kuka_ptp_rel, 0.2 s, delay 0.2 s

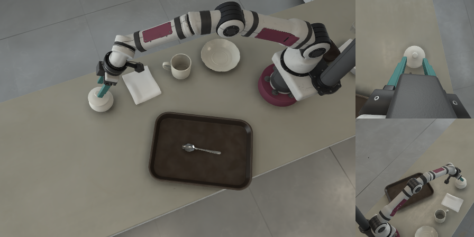R joints 15 60 51 -12 46 -12, 643 -176 130, 47 -13 -87, -27 -96 0, 42. Camera 563 330 967, -14 -34 -93, -93 37 0

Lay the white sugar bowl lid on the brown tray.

; hold
